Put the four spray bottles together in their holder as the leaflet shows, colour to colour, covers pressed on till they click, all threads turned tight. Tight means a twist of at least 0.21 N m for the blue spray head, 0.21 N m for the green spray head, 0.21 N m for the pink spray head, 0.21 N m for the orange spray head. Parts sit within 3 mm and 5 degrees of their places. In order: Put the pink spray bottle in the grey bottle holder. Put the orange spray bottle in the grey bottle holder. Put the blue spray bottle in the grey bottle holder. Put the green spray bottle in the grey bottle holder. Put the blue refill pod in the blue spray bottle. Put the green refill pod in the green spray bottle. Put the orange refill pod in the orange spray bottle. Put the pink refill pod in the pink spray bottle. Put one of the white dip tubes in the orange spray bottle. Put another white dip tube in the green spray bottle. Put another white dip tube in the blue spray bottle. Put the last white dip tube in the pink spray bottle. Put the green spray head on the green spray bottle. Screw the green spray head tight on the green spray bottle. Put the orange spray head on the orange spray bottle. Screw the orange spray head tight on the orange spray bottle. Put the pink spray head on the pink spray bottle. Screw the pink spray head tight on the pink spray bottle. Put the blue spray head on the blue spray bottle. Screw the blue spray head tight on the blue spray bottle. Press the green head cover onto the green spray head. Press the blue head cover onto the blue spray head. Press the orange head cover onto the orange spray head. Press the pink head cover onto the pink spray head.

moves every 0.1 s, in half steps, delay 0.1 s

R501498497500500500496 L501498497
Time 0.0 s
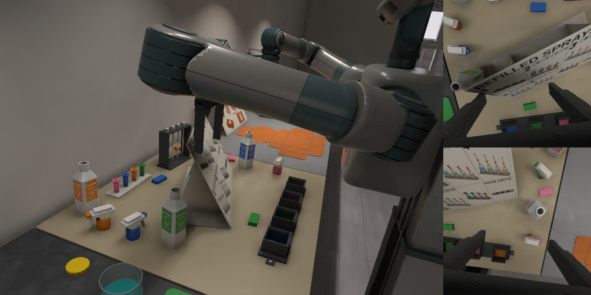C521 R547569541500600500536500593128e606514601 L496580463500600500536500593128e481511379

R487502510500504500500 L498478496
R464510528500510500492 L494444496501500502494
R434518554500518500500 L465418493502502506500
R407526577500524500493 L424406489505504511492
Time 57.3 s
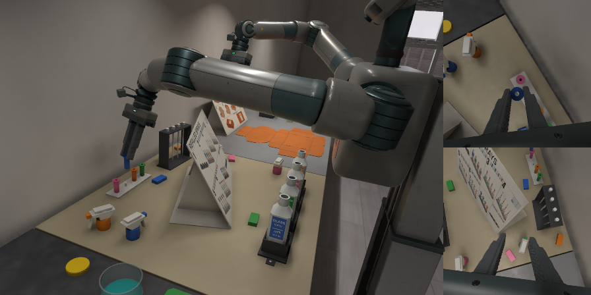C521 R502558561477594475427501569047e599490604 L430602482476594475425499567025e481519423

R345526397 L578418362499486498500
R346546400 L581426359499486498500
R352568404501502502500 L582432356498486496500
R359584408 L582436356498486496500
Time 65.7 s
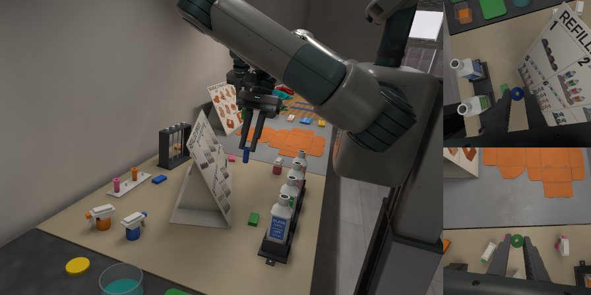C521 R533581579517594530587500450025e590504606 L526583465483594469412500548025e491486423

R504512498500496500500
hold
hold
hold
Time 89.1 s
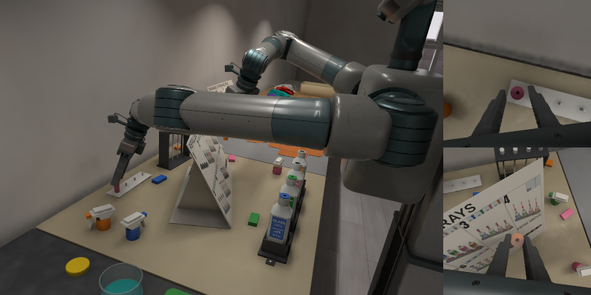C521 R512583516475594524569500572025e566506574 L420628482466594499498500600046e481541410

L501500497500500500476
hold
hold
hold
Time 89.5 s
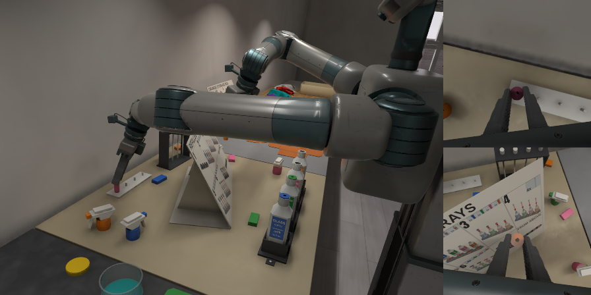C521 R512583516475594524569500572025e566506574 L419628482466594499498500600025e481541410

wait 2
R520494481500518500500 L503466497
R543490462500540500500 L505434496
R571484437500566500500 L511390485
R592480420502584499500e425456417 L526366469
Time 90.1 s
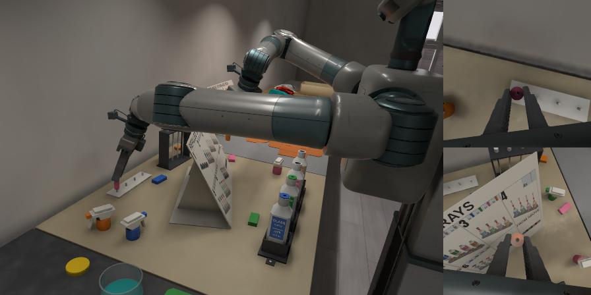C521 R516582512479594527580500560025e562504570 L420621482466594499498500600025e480536408

R605478405502598499500e419450402 L546360444
R614476399502604499500e424446393 L565368422
R618476395500608500500e434446391 L580384403
R620478394500610500500 L591396392
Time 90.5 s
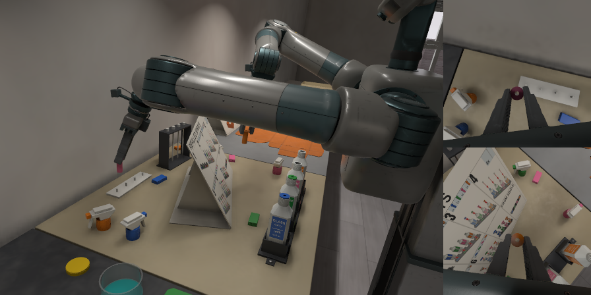C521 R533579497495594534599500512025e551495555 L427600473465594500498500600025e477522393

R615486399500606500500 L595402386e505424369
R607498404499598498500 L598404384e513426373
R580520429499574498500 L598406384
R554536453499548498500 L599406386
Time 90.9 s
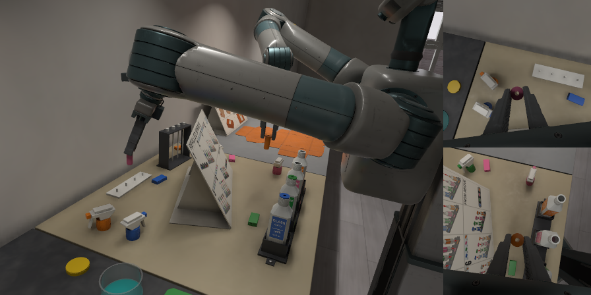C521 R549578483512594532592501462025e544489541 L442586455465594500498500600025e479510372

R529536477 L599408386
L599406386
L599406386
R504502498500502500500 L599408386e547452386
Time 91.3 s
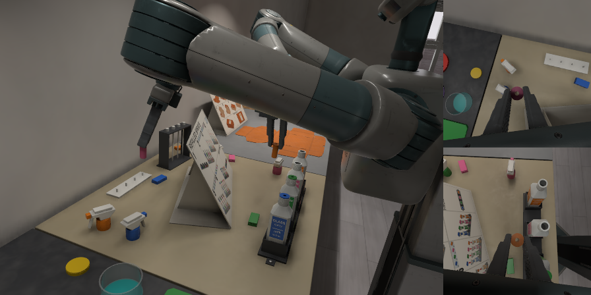C521 R552583480516594530588500452025e541491539 L456572438465594500498500600025e484501354

L597412387e552458388
L593424393e552466397
L574462414
L552502443
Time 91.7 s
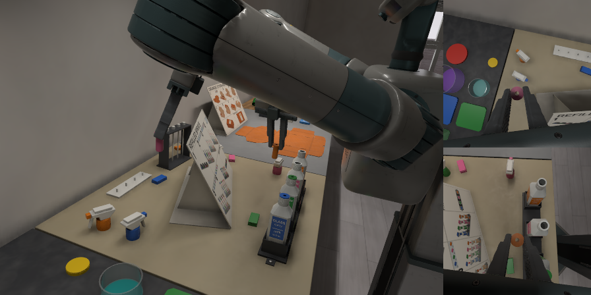C521 R552583479517594530588500452025e541491539 L470560422465594500498499600025e492496337

L529522470
hold
L507508497
hold
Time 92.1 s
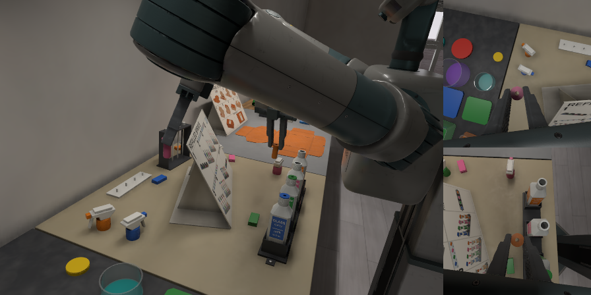C521 R552583480517594530588500452025e541491539 L473563418466594499498500600025e493497334

hold
hold
hold
hold
R502500504 L502498504
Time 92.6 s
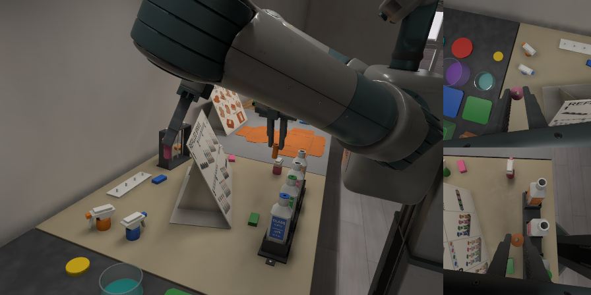C521 R552583479517594530588500452025e541491539 L473563417466594499498500600025e493497334

R502500506 L502498506
hold
hold
hold
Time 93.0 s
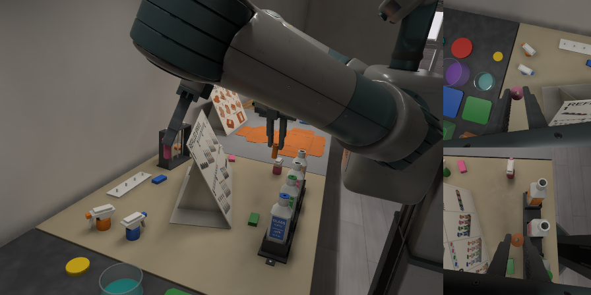C521 R552583480517594530588500452025e541491539 L473563418466594499498500600025e493497334

hold
hold
B497494500
B491482500
B484468500
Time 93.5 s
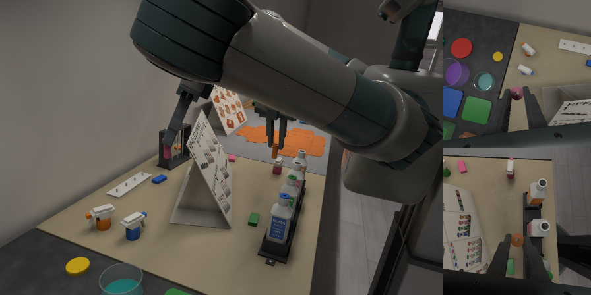C521 R552583480517594531588500452025e544491541 L473563418466594499498500600025e495497336

R513498510 B478456500
L513492510499500503500 B475448499
B473445500
B474448500
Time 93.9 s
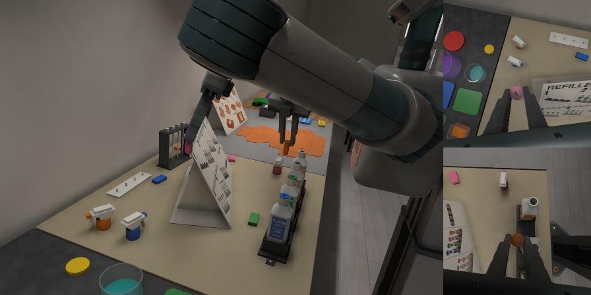C521 R569583496516594530587500451025e561491557 L490562434466594499498500600025e511497352

B477454500
B482464500
B488476500
hold
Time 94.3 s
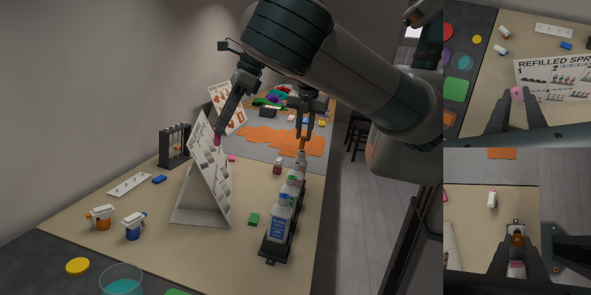C521 R584583509516594530588500452025e573492569 L505563447465594499498500600025e525497363

hold
hold
hold
hold
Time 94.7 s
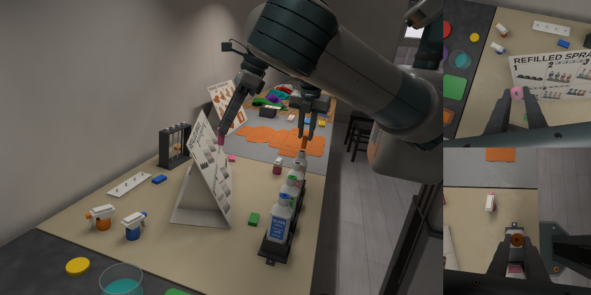C521 R583583509517594531587500452025e574491569 L504563447466594499498500600025e525498363

hold
hold
hold
hold
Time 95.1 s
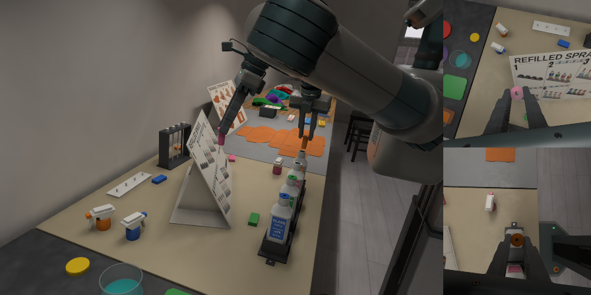C521 R585583510517594530587500452025e574491569 L506563448465594499498500600025e525497364

hold
hold
hold
hold
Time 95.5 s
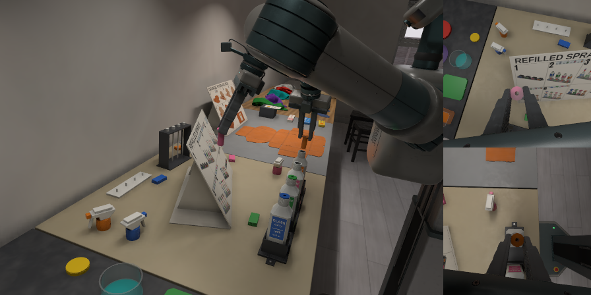C521 R584583509517594531587500452025e574491569 L505563447466594499498500600025e525497363

hold
R502502506
R501506508500498500500
R501512508
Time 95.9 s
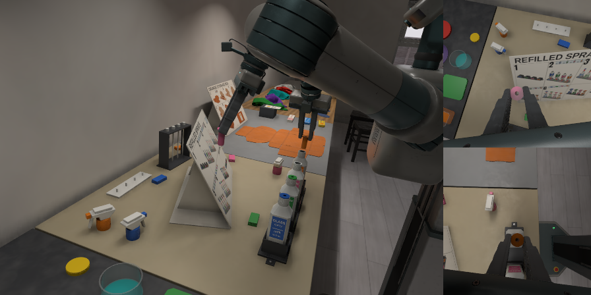C521 R584583510517594530587500452025e574492569 L505563448466594499498500600025e525497363

R502518506
R503528503
R503536501
R503544501
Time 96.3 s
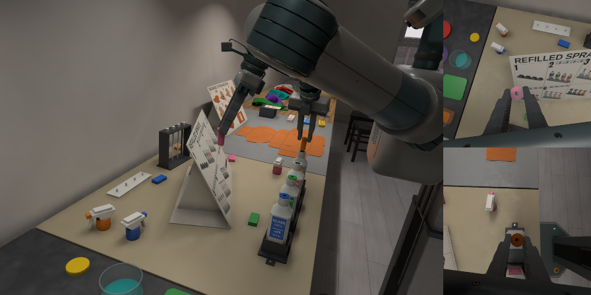C521 R584586511517594531588500452025e572495569 L505563448466594499498500600025e525497363

R503546501
R503546501
R503542501
R503530501
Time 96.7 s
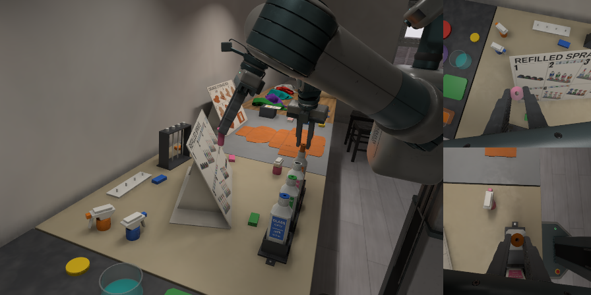C521 R584593511517594531588500452025e570500569 L505563448466594499498500600025e525497363

R504516500
hold
hold
R503500501498500501515
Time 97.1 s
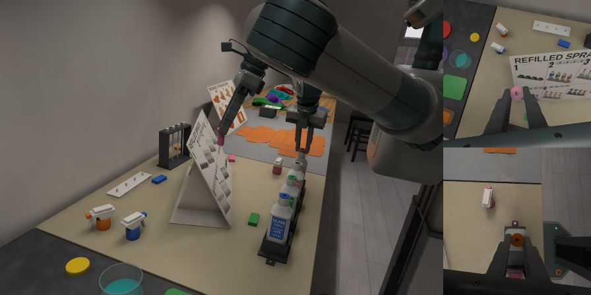C521 R584596511517594531588500452025e569502568 L505563448466594499498500600025e525497363

hold
hold
hold
R503492501
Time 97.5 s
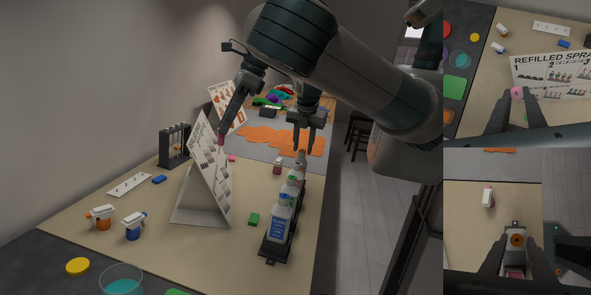C521 R584596511516594530588500452040e569502569 L505563448466594499498500600025e525497363

R502466504
R499432513500496500500e531450517
R490406548500482500500
R481396587500468500500 L508498503500498500500
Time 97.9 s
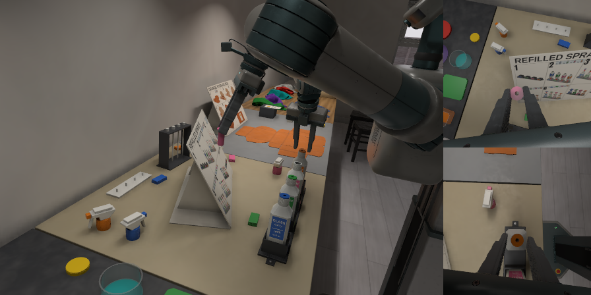C521 R584591511516594530588500453040e573496571 L505563447466594499498500600025e525497363

R469402626500454500500 L533502516500488500500
R462416651500444500497 L562508532500474500500
R457426664502438499500e636502640 L598516551498458501500
R456432671503436501500e645512631 L626520566498444501500
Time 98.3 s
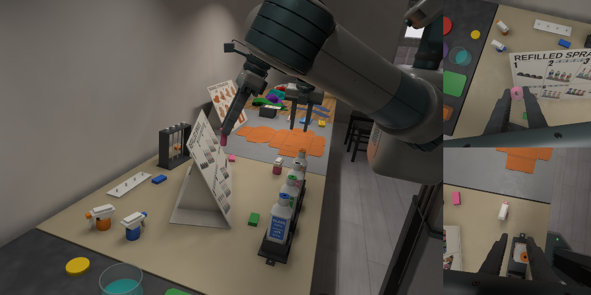C521 R578576529509594532597500475037e591492591 L510564450466594497491500600025e523495370

R454434672503434501500 L646524572500436500500
R453434670503434501500 L656526575500432500500e489440692
R455434669503434501500 L659528577502430499500e502444702
R454434668503436501500 L661528577501428497500e516452706
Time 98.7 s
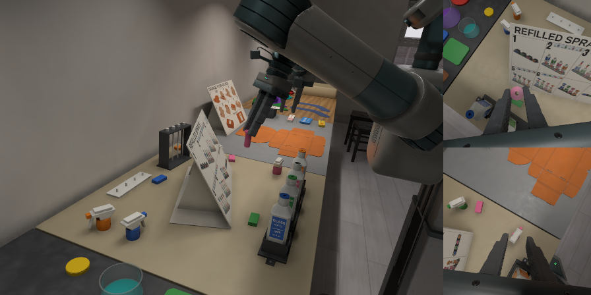C521 R571566555497594533600500510037e615496610 L531568461468594486459500591025e520485399

R454438668503436501500 L663528576501428497500e528462703
R457450658503440501500 L663528576501428497500e540472696
R467482625503452503500 L658534574501432497500e549484686
R475516585505466502500 L645542570501436497500
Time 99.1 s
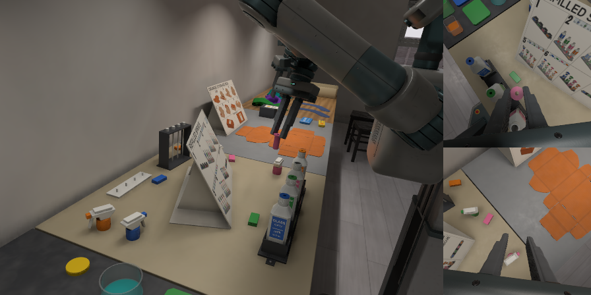C521 R564558580486595529591500542037e635504620 L556572473475594475428500570025e526479430

R486528543 L612554552502452499500
R492520517503490501500 L572560532502468499500
L537550515502482499500
hold
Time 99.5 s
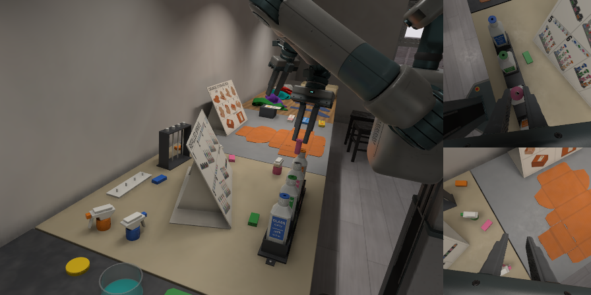C521 R562561589483594529586500552037e639508622 L572580482482594470413500550025e531481447

R500498496
R501498497
hold
hold
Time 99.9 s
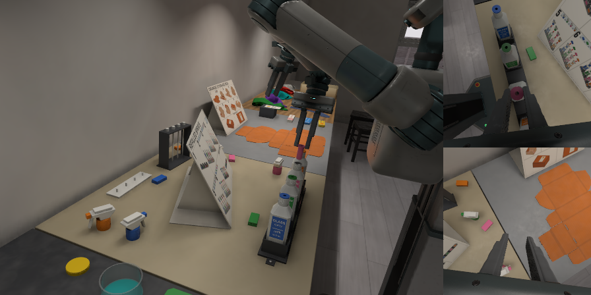C521 R562561589482594529585500552037e639508622 L573583482483594470412500548025e530482449

hold
hold
R499498494 L502498495
R499496492 L501498491
hold
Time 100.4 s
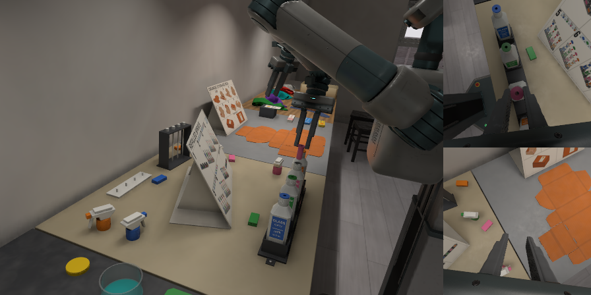C521 R561561589482594529586500552037e639508622 L573583482483594470412500548025e530482448

hold
hold
R502498495
hold
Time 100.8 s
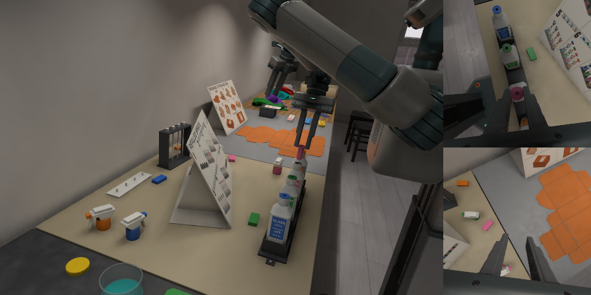C521 R561561588482594529585500552037e638508622 L573583481483594470412500548025e530482448

hold
L500508496501500497500
L498520496
L498532496
L498540496
L501544497500502500500
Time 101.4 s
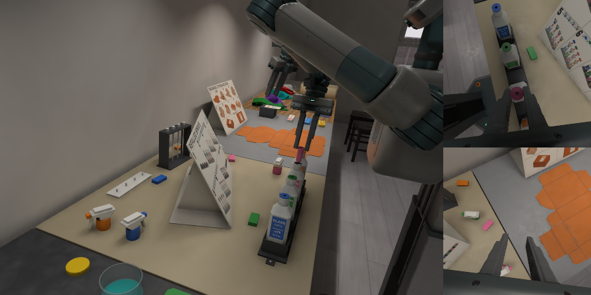C521 R561561588482594529585500552037e638508622 L573586481485594470412501548025e529486449

L501546497
L503546497e495528519
L503540497
R501496497 L501528497
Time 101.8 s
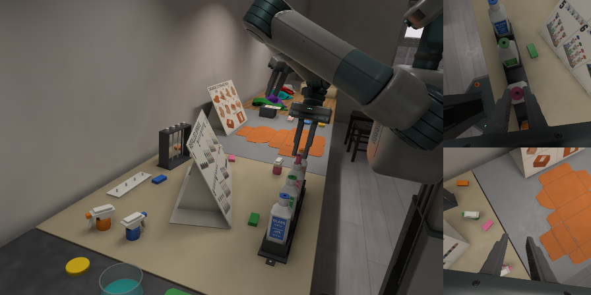C521 R561561588482594529585500552037e638508622 L573593481484594470413501548025e528490452

hold
L501506497
hold
hold
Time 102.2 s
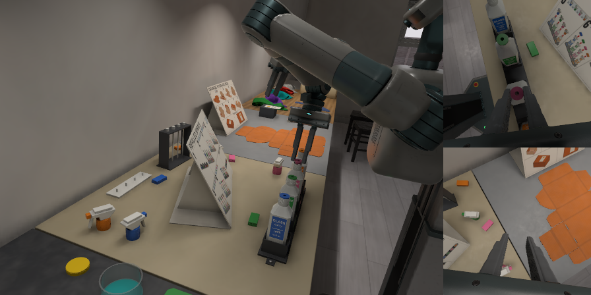C521 R561561588482594529585500552037e638508621 L573596481484594470413501549025e528491453

hold
L501500497500500500515
hold
hold
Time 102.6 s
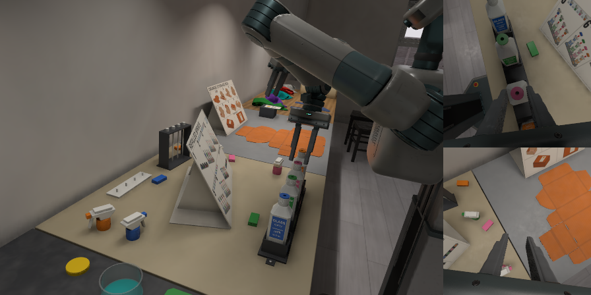C521 R561561588482594529585500552037e638508621 L573596481484594470413501549040e528491453

hold
R487502495 L501480497500498500500
R459508489 L498450496
R421518484e426492479 L476424489502484499500
R386526477 L440412478506464498500
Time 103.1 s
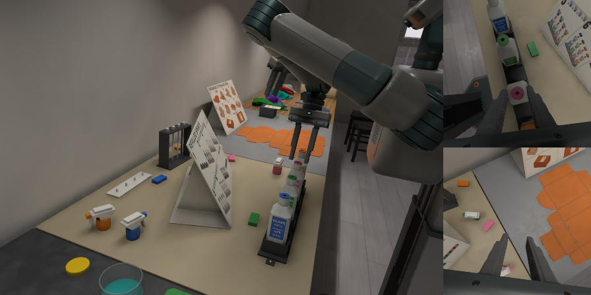C521 R558562588482594529586501552037e634507620 L573592481485594469412501548040e528488449

R360532473 L402418464508442499503
R344534471 L372434455510424498500
R339536469 L356450448510414498500e466496323
R338536472 L347460448511408500500
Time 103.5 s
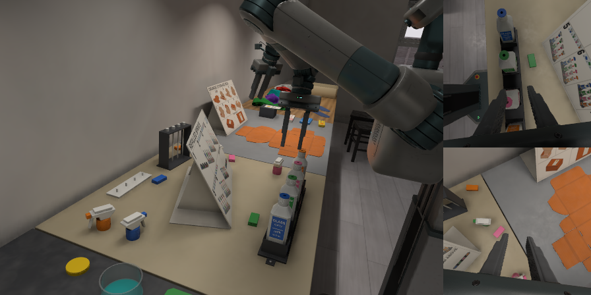C521 R537567584483594529586500552037e615507614 L558581477495595470402501520043e522484425

R338538472e366516425 L346464451512406502500
R338538472 L343466450511406504500
R338536472 L342466450511406506503
R338536472 L339468449509406507500
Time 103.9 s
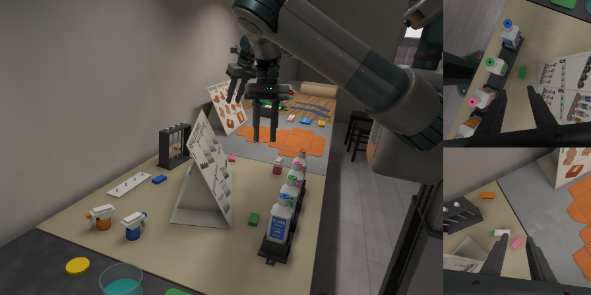C521 R512573580483594528586500552037e595510602 L534575470508597477404501471043e520485402

R336536472 L337466450510406509500e504512413
R336536472 L337466450508406509500e505510430
R343540474 L338466452507408510500e506506447
R356544474 L342468452505410511500e503508466
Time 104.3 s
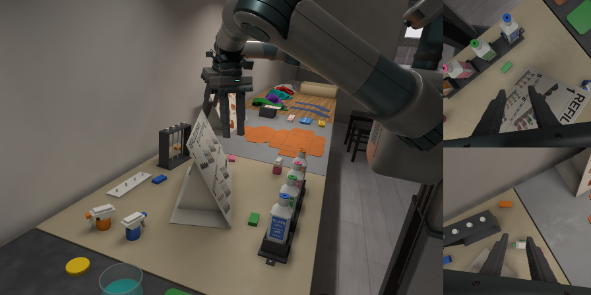C521 R487579576483594528586500552037e576515585 L509570462514598488431501428046e521487388

R379550478 L344468456506412513500e501508482
R416560486 L341468455504410514500
R451556493 L340466456502408514503
R480540500 L335464455500408515500
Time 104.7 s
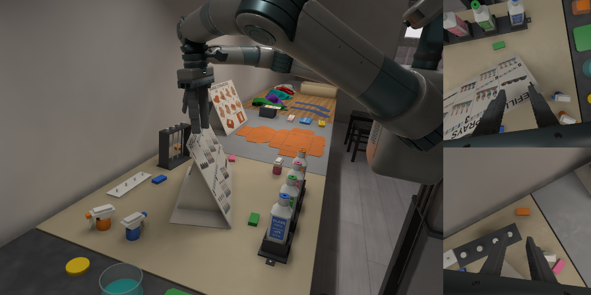C521 R468587572483594528586500552037e564522568 L484566455513599497472501404046e521488385

L334464453497406514500
R501506502 L334464453497406514500
L341468453495410513500
L354474458495418513500
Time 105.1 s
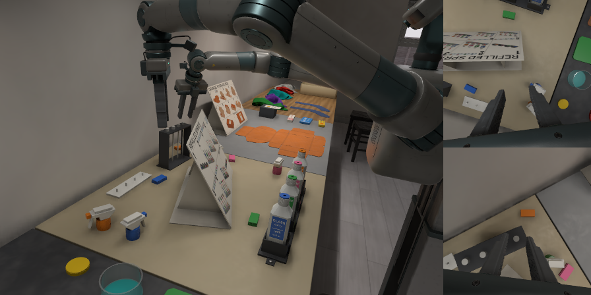C521 R466591573482594529586500552037e563524567 L458560447507600502521500402049e519491392

L371482464494428511500e465558606
L397500472494442511500e464568598
L429526482495458509500e470566576
L460540489496474506500
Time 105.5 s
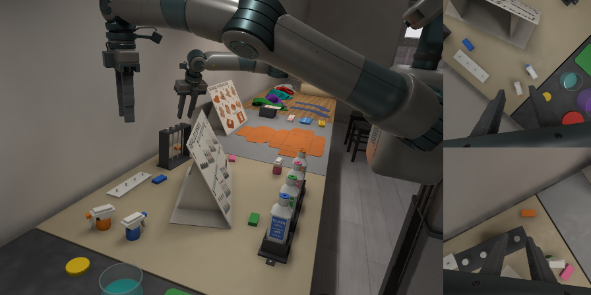C521 R466591572482594529585500552037e563524567 L438558441502600501556500417049e514498404

L483534496
hold
hold
hold
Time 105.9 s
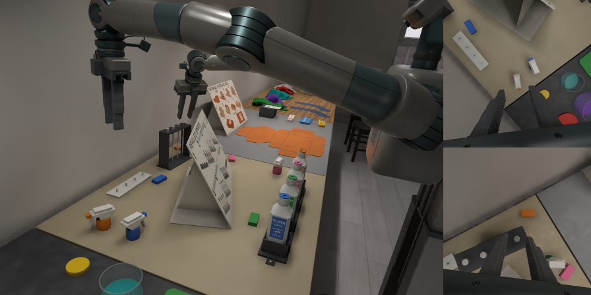C521 R466591572482594529585500552037e563524567 L434563440500600500563500422049e513501405

L505498502500500500500
hold
hold
hold
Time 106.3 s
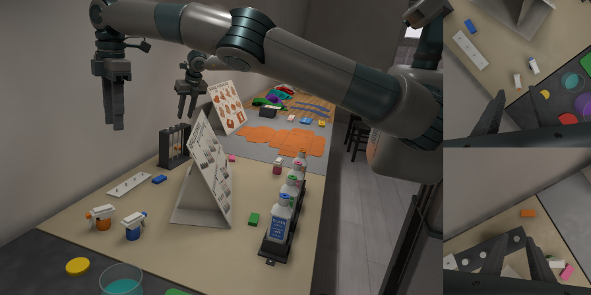C521 R466591572482594529586500552037e563524567 L434564440500600500563500422049e513502406

hold
hold
R508498503 L508496503
R509498505 L511496504
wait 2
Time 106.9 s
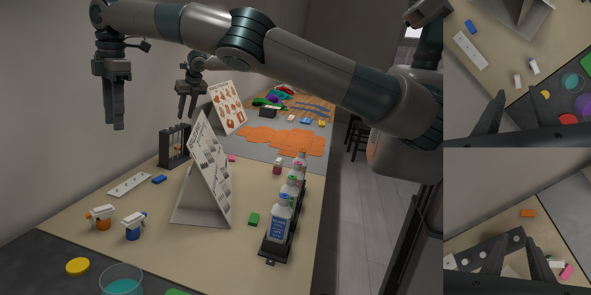C521 R467591573482594529585500552037e564524568 L434563441500600500563500422049e513501405

hold
hold
R500514504502498499500
R494528507502494499500
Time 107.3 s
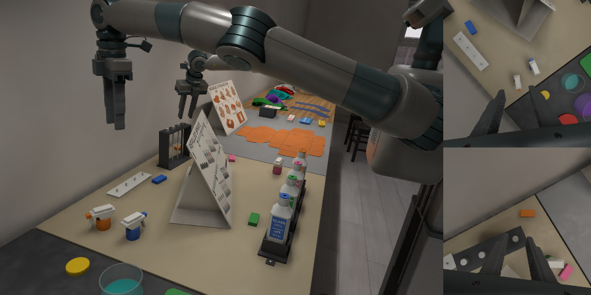C521 R467591573482594529585500552037e564524568 L435563441500600500563500422049e513501405

R494540507
R497540503
R501528502
R503514501
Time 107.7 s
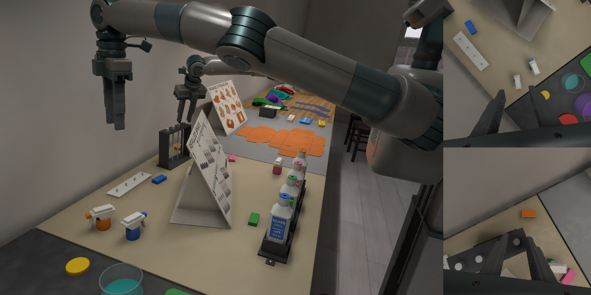C521 R465597574482594529584499554037e563528567 L435563441500600500563500422049e513501405

hold
hold
R504500500501500502475
hold
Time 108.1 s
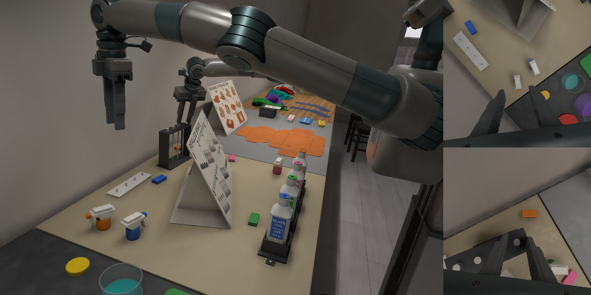C521 R465598574482594529584500554035e563528567 L435563441500600500563500422049e513501405

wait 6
R505498502
hold
hold
R505464502
